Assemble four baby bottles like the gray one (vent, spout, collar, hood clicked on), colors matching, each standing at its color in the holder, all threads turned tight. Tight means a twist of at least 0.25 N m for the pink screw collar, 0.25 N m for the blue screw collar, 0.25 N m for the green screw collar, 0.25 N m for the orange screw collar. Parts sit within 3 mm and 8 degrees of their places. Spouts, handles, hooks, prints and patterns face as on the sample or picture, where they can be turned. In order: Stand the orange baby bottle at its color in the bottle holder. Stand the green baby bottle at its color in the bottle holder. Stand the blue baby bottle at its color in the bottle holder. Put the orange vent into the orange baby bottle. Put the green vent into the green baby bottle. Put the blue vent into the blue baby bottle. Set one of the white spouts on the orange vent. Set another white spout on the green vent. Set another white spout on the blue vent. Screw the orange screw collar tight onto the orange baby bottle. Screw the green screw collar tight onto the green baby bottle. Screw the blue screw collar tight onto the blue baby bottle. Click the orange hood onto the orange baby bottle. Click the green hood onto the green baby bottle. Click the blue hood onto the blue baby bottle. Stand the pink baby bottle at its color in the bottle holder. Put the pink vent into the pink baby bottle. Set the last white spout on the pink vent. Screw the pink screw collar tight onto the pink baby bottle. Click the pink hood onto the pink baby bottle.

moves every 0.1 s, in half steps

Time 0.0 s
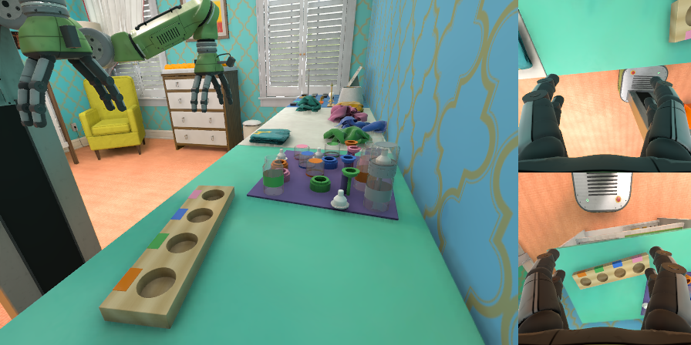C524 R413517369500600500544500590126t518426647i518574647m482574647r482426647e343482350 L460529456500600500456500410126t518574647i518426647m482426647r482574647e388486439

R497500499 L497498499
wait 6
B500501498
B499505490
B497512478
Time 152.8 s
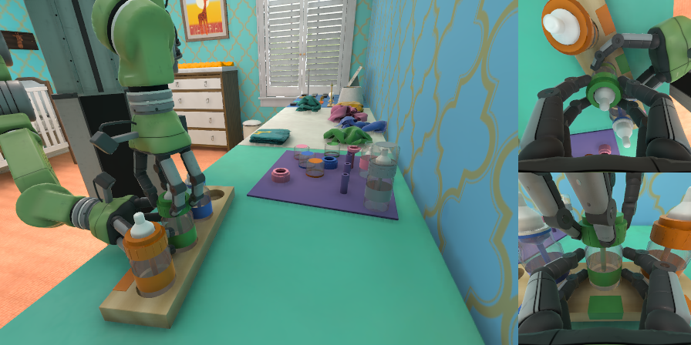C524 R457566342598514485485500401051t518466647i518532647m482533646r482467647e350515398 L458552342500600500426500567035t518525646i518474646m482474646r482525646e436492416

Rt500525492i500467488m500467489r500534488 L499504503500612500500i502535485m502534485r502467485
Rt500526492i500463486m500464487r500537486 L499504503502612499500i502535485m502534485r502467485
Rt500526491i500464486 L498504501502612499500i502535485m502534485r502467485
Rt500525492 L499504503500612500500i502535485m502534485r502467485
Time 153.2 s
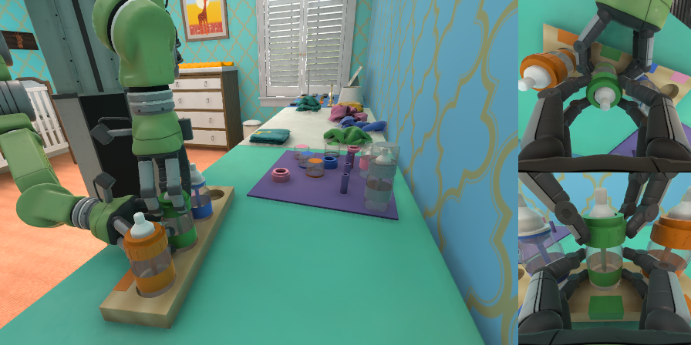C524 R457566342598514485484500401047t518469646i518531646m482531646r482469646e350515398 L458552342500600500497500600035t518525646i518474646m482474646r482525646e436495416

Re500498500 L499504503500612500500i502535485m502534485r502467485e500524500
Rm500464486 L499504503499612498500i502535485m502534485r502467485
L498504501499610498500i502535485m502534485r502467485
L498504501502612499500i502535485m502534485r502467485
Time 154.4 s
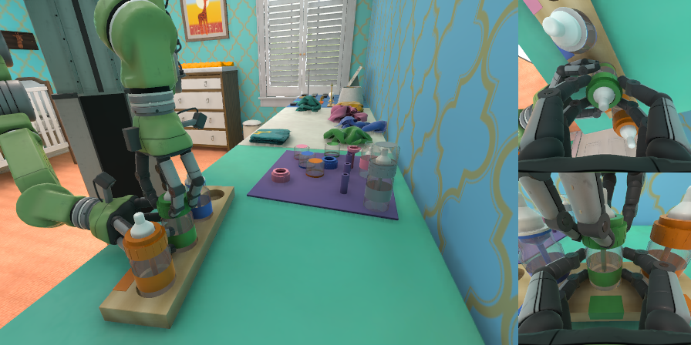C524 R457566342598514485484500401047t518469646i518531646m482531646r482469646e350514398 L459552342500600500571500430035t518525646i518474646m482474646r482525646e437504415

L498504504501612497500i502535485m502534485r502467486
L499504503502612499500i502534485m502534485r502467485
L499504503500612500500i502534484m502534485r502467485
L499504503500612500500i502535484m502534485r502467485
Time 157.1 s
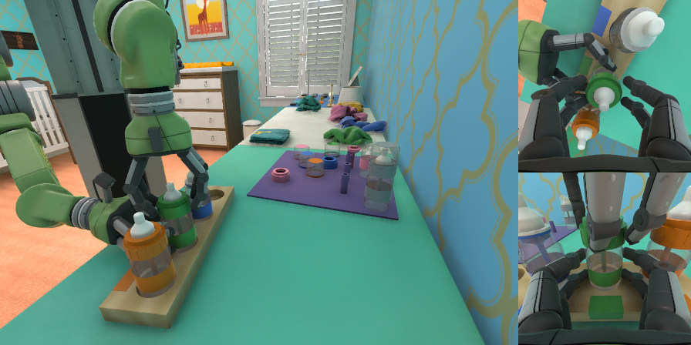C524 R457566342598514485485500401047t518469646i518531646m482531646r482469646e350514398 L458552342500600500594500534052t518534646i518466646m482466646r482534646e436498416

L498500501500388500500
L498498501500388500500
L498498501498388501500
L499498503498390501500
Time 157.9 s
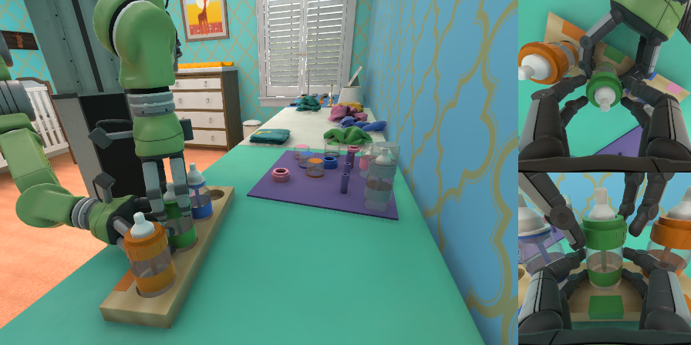C524 R457566342598514485485500401047t518469646i518531646m482531646r482469646e350514398 L458553342500600500462500592052t518534646i518466646m482466646r482534646e436491417

L498498501500390500500
L499498503500388500500
L499498503497388499500t500498500i500502500m500502500r500497500
L499498503497388499500t500495500i500505500m500505500r500495500
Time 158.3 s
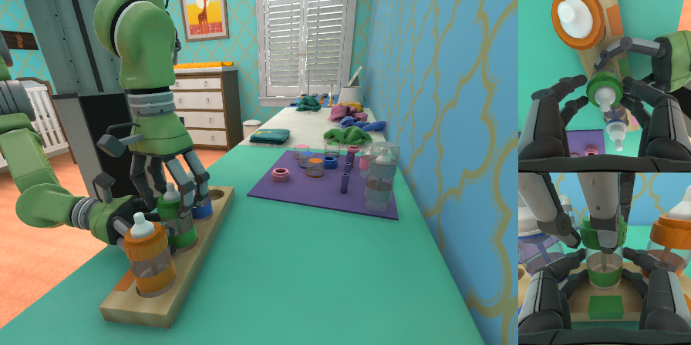C524 R457566342598514485485500401047t518469646i518531646m482531646r482469646e350514398 L459552342500600499407501537050t518533646i518467646m482467646r482533646e436487417

L498498501500388500500
L498498501500390500500t500496500i500505500m500505500r500495500
L498498501500396500500t500501500i500505500m500505500r500495500
L498498501500434500500i500505500r500495500
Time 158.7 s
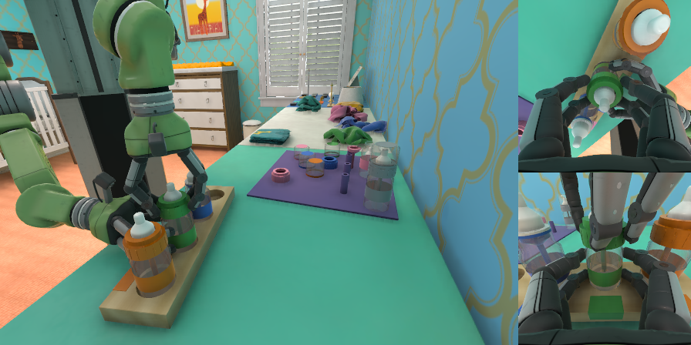C524 R457566342598514485485500401047t518469646i518531646m482531646r482469646e350514398 L458553342500600500407500463043t518530646i518472646m482472646r482528647e436483416

L499498503500474500500i500499500m500504500r500500501
Lm500505500r500501500
Lt500491498i500513497m500512497r500486496
Lt500481495i500527491m500525491r500472490
Lt500474491i500537484m500535484r500462483
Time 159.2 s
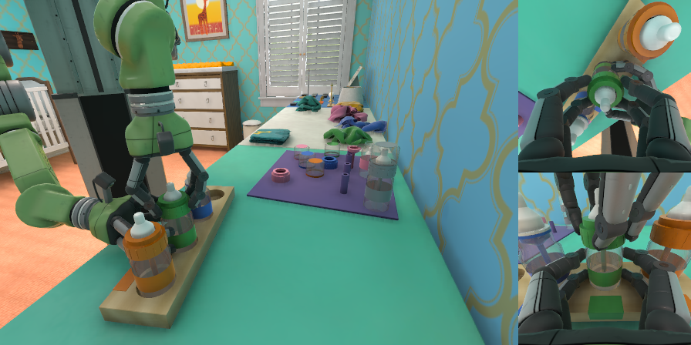C524 R457566342598514485485501401047t519469646i518531646m482531646r482469646e350514398 L459552343500600500409500459038t518528646i518474646m482476646r482526646e436483416

Lm500534484r500464484
L498498501t500479493i500531487m500530487r500468487
L498498501500508500500t500485495i500525491m500523491r500475491
Re502498499 L498498501500544500500t500482494i500528489m500527489r500472489e500520500
L498498501500582500500t499483495i500526490m500525490r500473490
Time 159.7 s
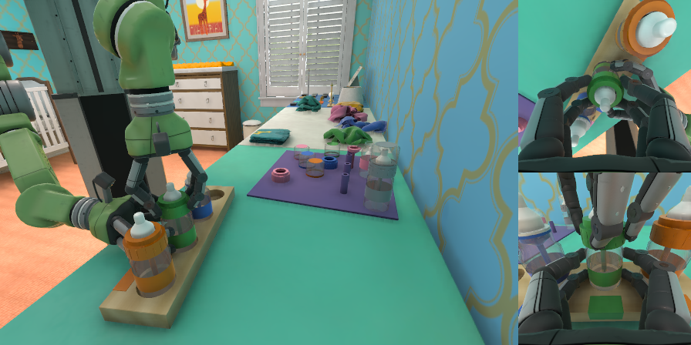C524 R457566342598514485485501401047t519469646i518531646m482531646r482469646e351514397 L458552342500600500404500470037t519528646i518474646m482476646r482526646e436484416

R499500503 L498500501500602500500t499485495i500525491m500523491r500475491
L498498501500606500500t499482494i500528489m500527489r500471489
L498498501500608500500t500479493i500532487m500530487r500468487
L498498501500608500500t500477491i500535484m500533484r500465484
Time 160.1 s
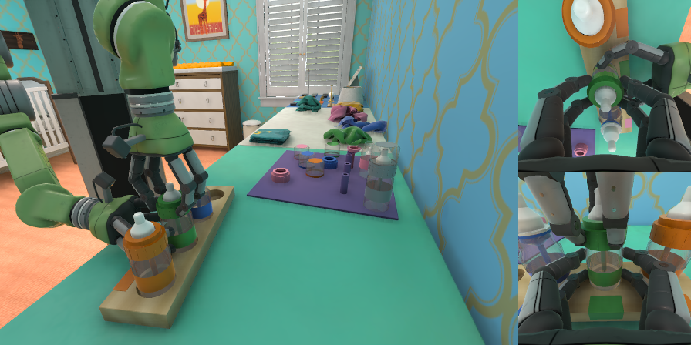C524 R457566342598514485484501401047t519469646i518531646m482531646r482469646e350514398 L459553342500600500406500534037t519528646i518474646m482476646r482526646e436488417

L498498501500608500500t499477492
L498498501500606500500
L499498503500606500500r500465485
L499498503500608500500
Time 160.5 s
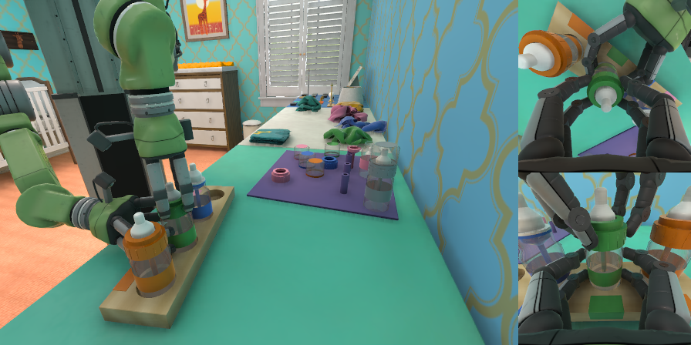C524 R457566342598513485485500401047t519469646i518531646m482531646r482469646e350514398 L459553342500600499466501594037t519527646i518475646m482477646r482526646e436491417

L498498504502608499500
L497498502502608499500
L498498501502608499500
L499498503500608500500
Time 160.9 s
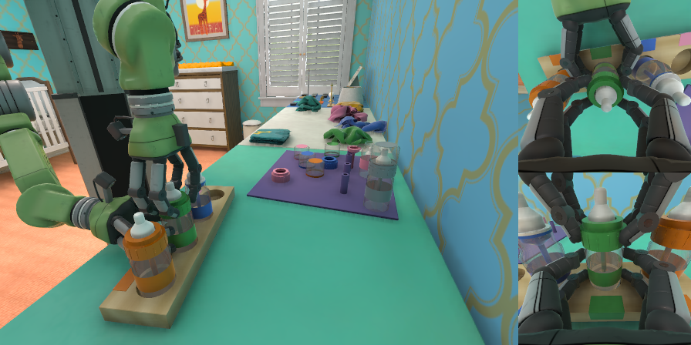C524 R457566343598513485485500401046t519469646i518531646m482531646r482469646e350514398 L458553342500600500542500591037t519527646i518475646m482477646r482526646e436494416

L499498503500606500500
L499498503502606499500
L499498503502608499500
L499498503500608500500
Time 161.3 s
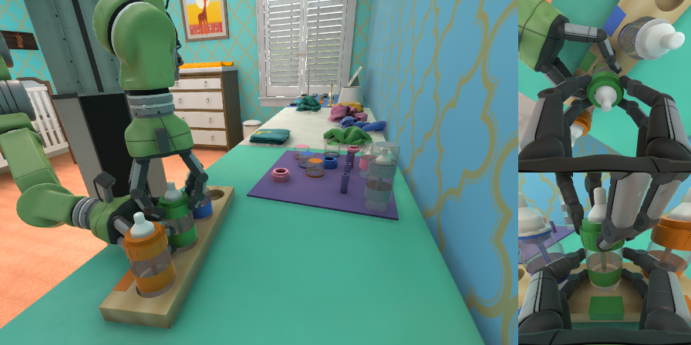C524 R457566342598514485485500401046t518468646i518531646m482531646r482469646e351514398 L458553342500600500593500536037t519527646i518475646m482477646r482526646e436496416

L499498503500608500500i501535484m501532485r501466485
L499498503499608498500
L499498503499606498500
L499498503501602497500
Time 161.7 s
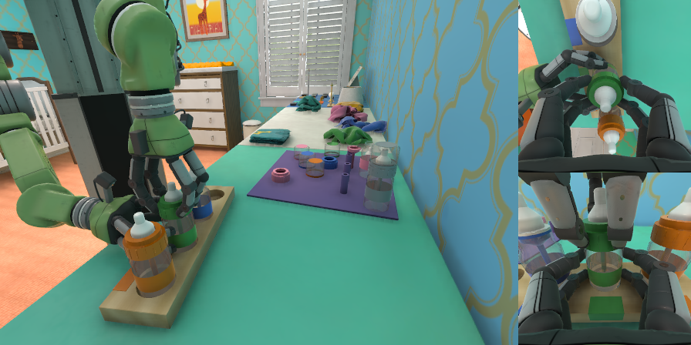C524 R457566342598514485485500401046t518468646i518531646m482531646r482469646e351514398 L458553342500600499595500469037t519527646i518475646m482477646r482526646e436499416

Re501498497 L499498503502582499500e502518496
L499498503500558500500
L501498502500544500500
L501496502500540500500i501535484m501533485r501466485
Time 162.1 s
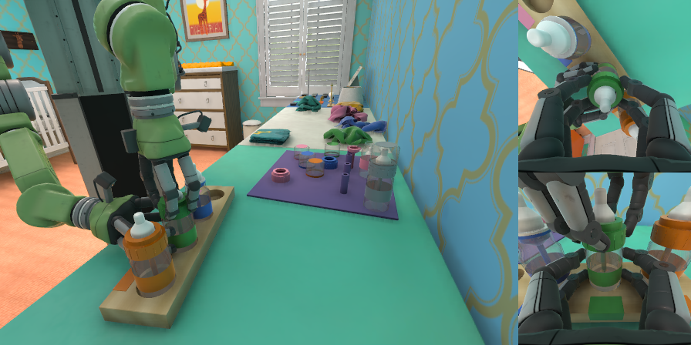C524 R457566342598514485485500401046t518469646i518531646m482531646r482469646e351514397 L458553342500600500566500425037t519527646i518475646m482477646r482526646e436502416

L499496503499540498500
L499498503499540498500
L499498503500540500500
L501496502500540500500
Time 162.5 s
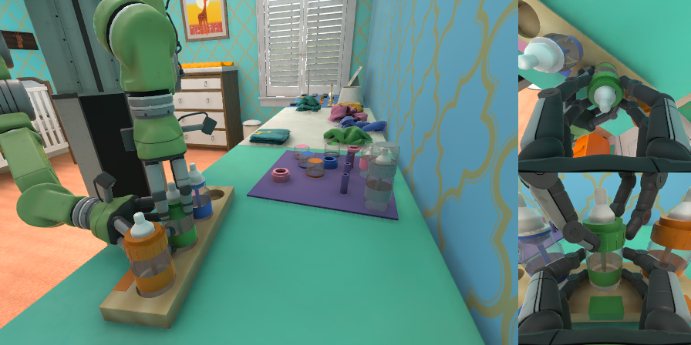C524 R457566342598514485484500401046t518468646i518531646m482531646r482469646e351514397 L458553343500600500538500407037t519527646i518475646m482477646r482526646e436503416

Ri500465488 L501498502500540500500
L500498500499540498500
L498496501499540498500i501535484m501532485r501465485
L499498503500542500500
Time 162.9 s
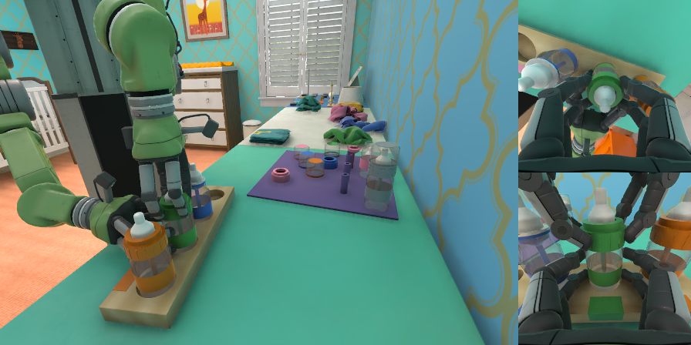C524 R457566342598514484484500401047t519468646i518531646m482531646r482469646e351514398 L458553342500600500510500401037t519527646i518475646m482477646r482526646e436504416

L499498503500544500500
L501496502500542500500
R498498501500500500500t500526491i500466488m500467488r500537485 L498498501500484500500
Li501535484m501532486r501465485
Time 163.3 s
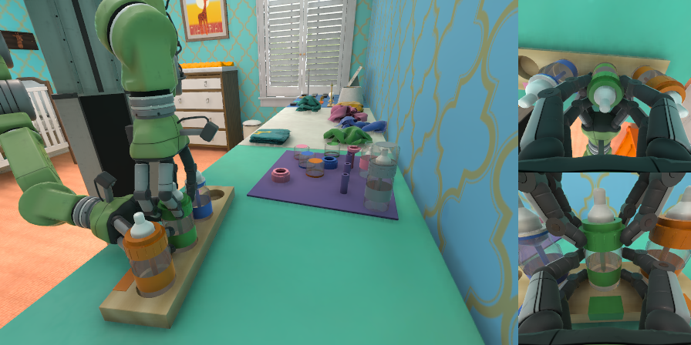C524 R457566342597514482482500402047t519468647i518530646m482530645r482468647e350514398 L458553342500600500496500400037t519527646i518475646m482477646r482526646e437504415

Li501535484m501532486r501465485
Rm500465487r500536486 Li501535484m501532485r501466485
Li501535484m501532485r501466485
Rt500513497i500481496m500481496r500519495 Lt499488496i501519494m501517494r501482494
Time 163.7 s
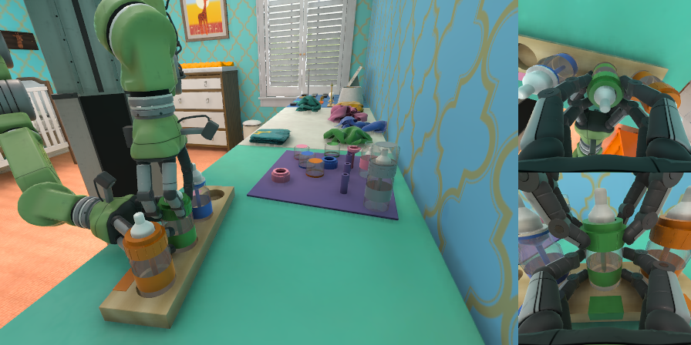C524 R457566342598514483483500401046t519468646i518531646m482531646r482469646e350514398 L458553342500600500502500400037t519527646i518475646m482477646r482526646e437504415

Rt500501500i500499500m500500501r500501500 L499496503t499500500i500501500m500501500r500499500
Rt500499500i500501500m500501500r500499500 L499494503t500501500i500499500m500499500r500501500
Rt500499500i500501500m500501500r500499500 Lt500501500i500498500m500498500r500501500
Rt500499500i500502500m500501500r500499500 Lt500501500i500498500m500498500r500501500
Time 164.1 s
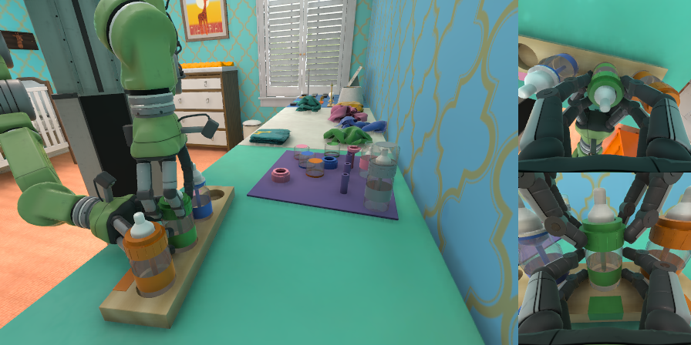C524 R457566342598514483483500401051t519466646i518533647m482533646r482466647e350514398 L458553343500600500502500400042t519530646i518473646m482475646r482528647e437504415

Rt500498500i500502500m500502500r500498500 L498498501t500502500i500498500m500498500r500501500
Rt500495500i500506500m500505500r500495500 Lt500506500i500493500m500491500r500506500
Ri500505500m500505500 Lt500506500m500491500r500507500
Rt500497500r500497500 Lt500503500i500495500m500493500r500505500
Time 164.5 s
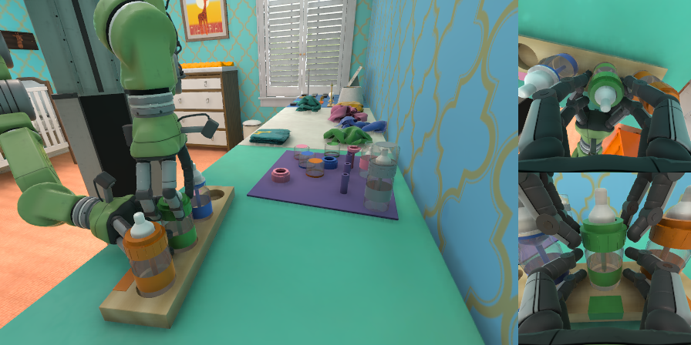C524 R457566342598514483483500401060t519461647i518538647m482538646r482462647e350514398 L458553342500600500502500400053t519536646i518467646m482467646r482534647e437504415

Lr500502500
R486498504 L499482503t500499500
R469498508 L499458503
R453500512 L507438510500492500500
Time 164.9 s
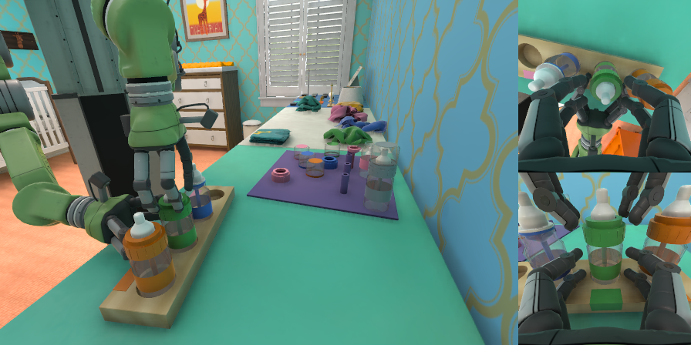C524 R453566343598514483483500401061t519461647i518538647m482539646r482462647e348514399 L459547343500600500503500400054t519535646i518466646m482465646r482535647e437502415

R445498514 L516430521500482500500
R452498529499498498500 L527440530500472500500
R471498543 L536460537500466500500
R492498553 L541480540500462500500
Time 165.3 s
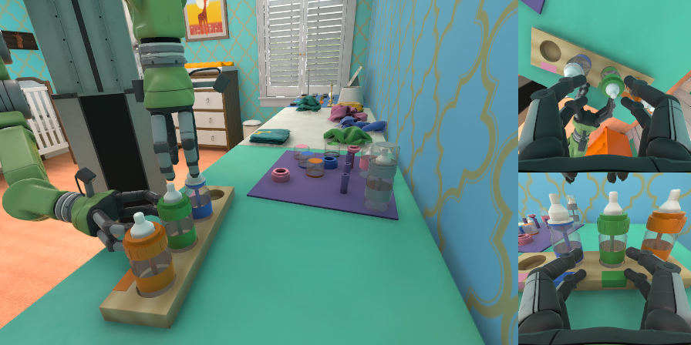C524 R445566348598514484484500401061t519461647i518538647m482539646r482462647e341514406 L464537348500600499520499402054t519535646i518466646m482465646r482535647e438496418

R505500559 L542492542500460500500
R510500560 L542498542500460500500
R511500562 L539500542503460501500
R510498556500498500500 L539502542503460501500
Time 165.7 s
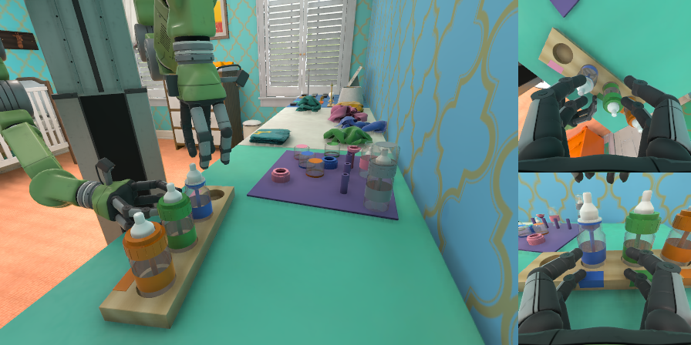C524 R447566362598514484484500401061t519461647i518538647m482539646r482462647e337514412 L473537358500600500551500414054t519535646i518466646m482465646r482535647e440495423

R508500545 L539504542502460499500
R506498527 L539504542499462498500
L539506542500462500500
L539508542500460500500
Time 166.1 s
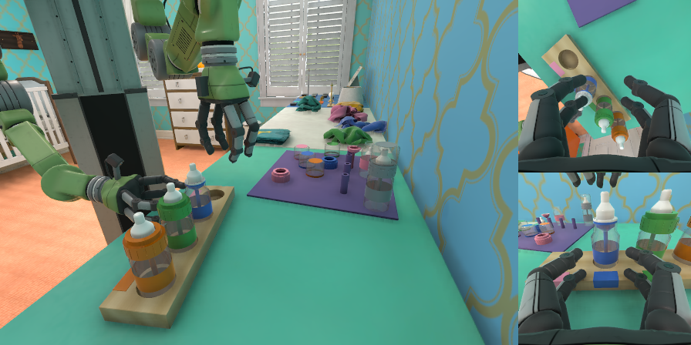C524 R448566367598514485484500401061t519461647i518538647m482539646r482462647e335515414 L481538365500600499571500429054t519535646i518466646m482465646r482535647e441495428

L541508540502460499500
L541508540502460499500
L539508542500462500500
L539508542499462498500
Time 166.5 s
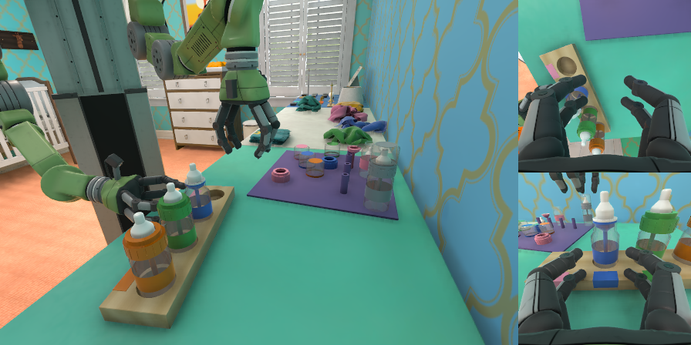C524 R448566367598514485485500401061t519461647i518538647m482539646r482462647e335515414 L490540373500600500588500453054t519535646i518466646m482465646r482535647e442496431

L539508542499460498500
L539510542502460499500
L538510540500460500500
L539508542500460500500
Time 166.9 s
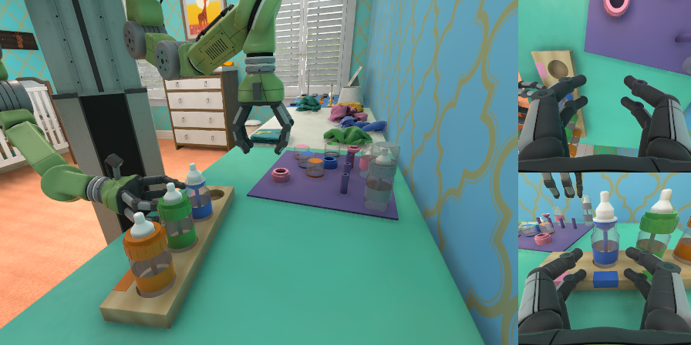C524 R448566367598514485485500401061t519461647i518538647m482539646r482462647e335515414 L499542383500600499599500484054t519535646i518466646m482465646r482535647e444496434

L539508542500462500500
L539508542502462499500
L539508542502460499500
L539508542499460498500e513506506
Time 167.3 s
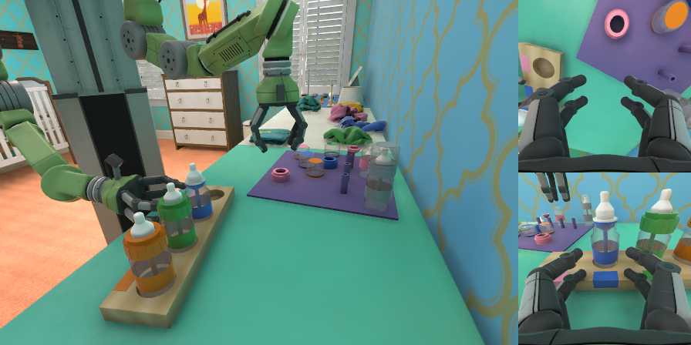C524 R448566367598514485485500401061t519461647i518538647m482539646r482462647e335515414 L508544391500600500599500512054t519535646i518466646m482465646r482535647e446496436

L538510540499462498500e514508507
L538510540502462499500e516504506
L539508542502460499500e518498505
L539508542500460500500e519498507
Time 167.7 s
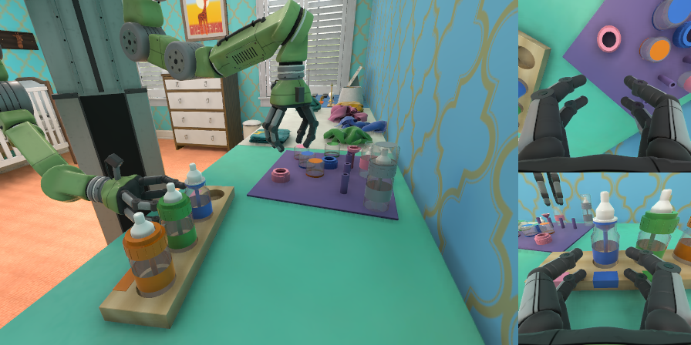C524 R448566367598514485485500401061t519461647i518538647m482539646r482462647e334515414 L515546399500600500593500536054t519535646i518466646m482465646r482535647e450496437

L539508542500460500500e519500507
L539508542500460500500
L539508542501460497500
L539508542501462497500
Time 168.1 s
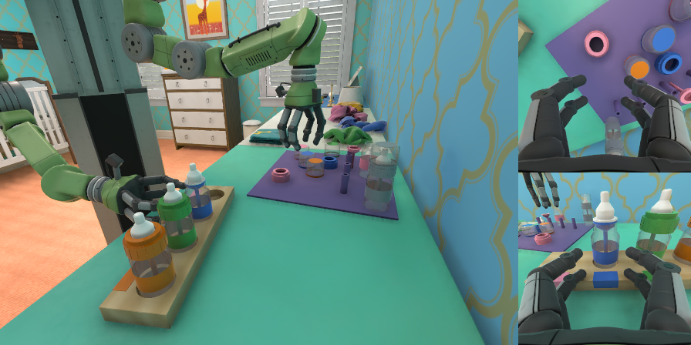C524 R448566367598514485485500401061t519461647i518538647m482539646r482462647e334515414 L525549408500600500576500564054t519535646i518466646m482465646r482535647e454496438

L536508541502462499500
L538508540500460500500
L539510542500460500500
L539508542499460498500
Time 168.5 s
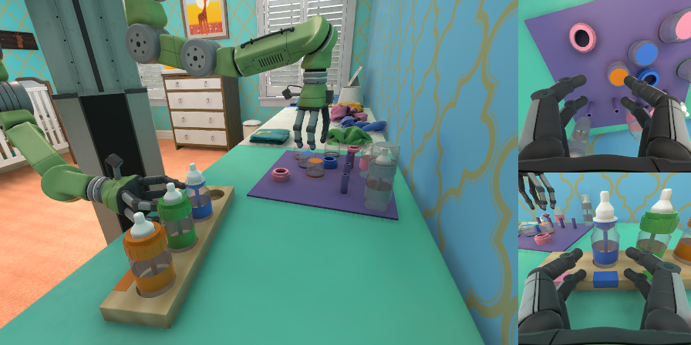C524 R448566367598514485485500401061t519461647i518538647m482539646r482462647e334515414 L534551417499600500555501584054t519535646i518466646m482465646r482535647e460495440

L537508543501460497500
R497498502 L536506541501462497500
L538508540500462500500
L539508542500460500500
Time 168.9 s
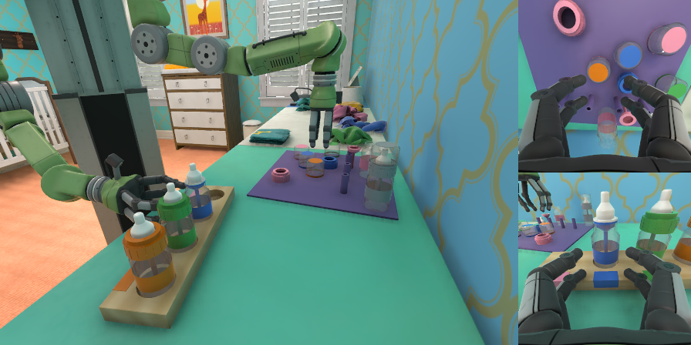C524 R448566367598514485485500401061t519461647i518538647m482539646r482462647e334515414 L542553425499600499529501596054t519535646i518466646m482465646r482535647e466494442

L539508542502460499500
L538508540501462497500
L535506539501464497500
L528504532499470498500
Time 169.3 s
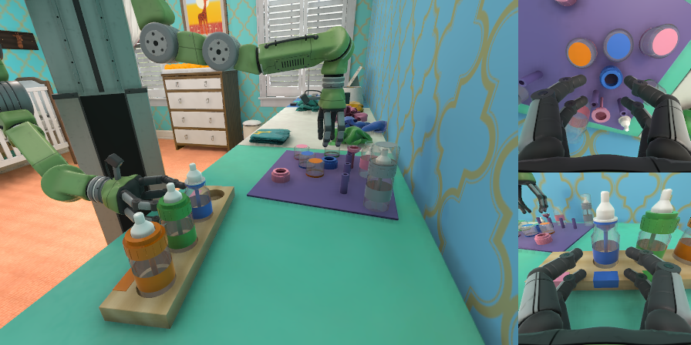C524 R448566367598514485485500401061t519461647i518538647m482539646r482462647e334515414 L550555434500600500502500600054t519535646i518466646m482465646r482535647e473492444

L520502523500478500500
L510500512500488500500
hold
L498498501
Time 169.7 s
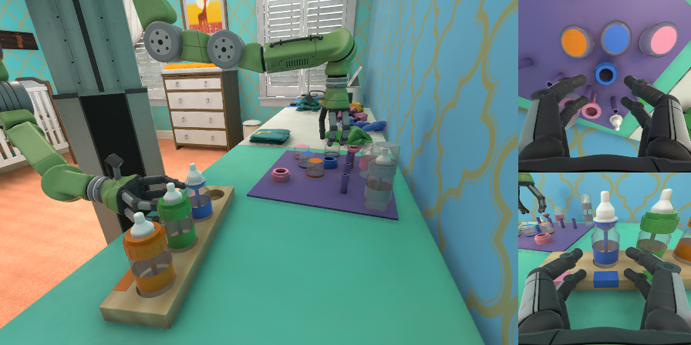C524 R448566367598514485485500401061t519461647i518538647m482539646r482462647e334515414 L553556436499600500494500600054t519535646i518466646m482465646r482535647e476490445

hold
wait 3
L497498499
hold
hold
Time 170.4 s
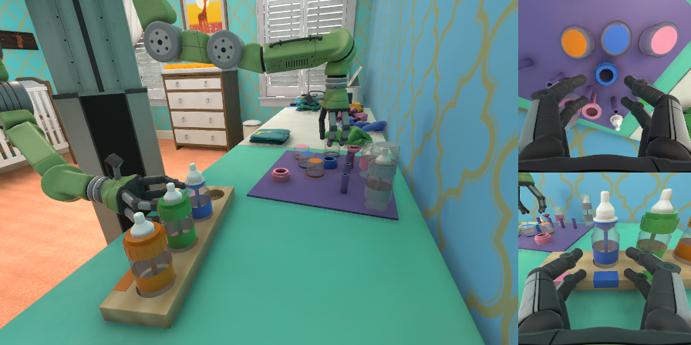C524 R448566367598514485485500401061t519461647i518538647m482539646r482462647e334515414 L552556436500600500494500600054t519535646i518466646m482465646r482535647e476491445

hold
Re508488495 L495516503502498499500e497496499
L492534505e496504500
Re503492498 L493548504e497516502
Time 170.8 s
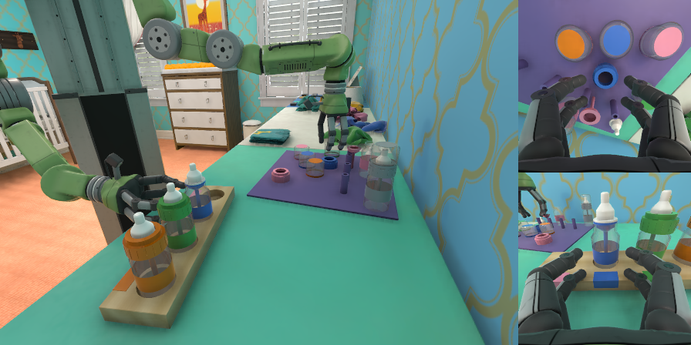C524 R448566367598514485485500401061t519461647i518538647m482539646r482462647e335513413 L552559436500600500494500600054t519535646i518466646m482465646r482535647e475490445

L495554503
L498550501
L498548501t500498500i500503500m500502500r500497500
L498538501t500496500i500505500m500504500r500495500
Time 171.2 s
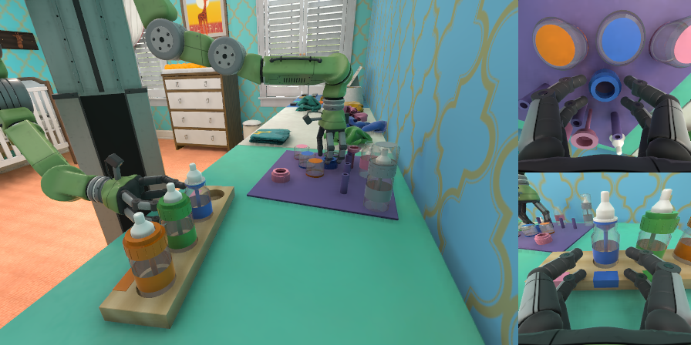C524 R448566367598514485485500401061t519461647i518538647m482539646r482462647e335513413 L552572436500600500494500600052t519534646i518467646m482466646r482534647e476494445

L497528502
Lt500496500i500505500m500504500r500495500
L498502501t500496500i500505500m500504500r500495500
Lt500496500i500505500m500504500r500495500
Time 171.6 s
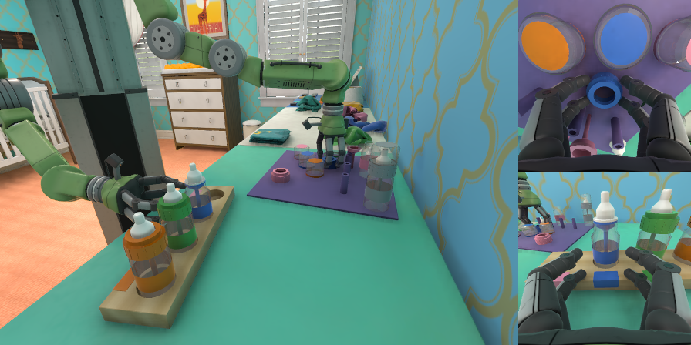C524 R448566367598514485485500401061t519461647i518538647m482539646r482462647e335513413 L552575436500600500494500600043t519530646i518471646m482470646r482529647e477496445

Lt500496500i500499500m500504500r500499500
Lt500496500i500499500m500499500
Li500508498m500506499r500492498
Lt499487496i500523493m500521494r500477493
